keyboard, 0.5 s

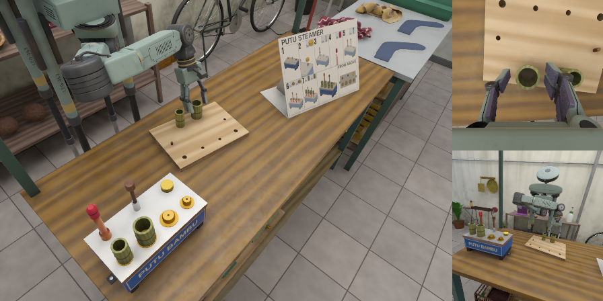R -63 697 844, 22 95 -23, -71 0 -70, 65. Base. Camera 781, 5 75 66, 100 -7 0

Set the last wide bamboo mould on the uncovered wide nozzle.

> f13 x27
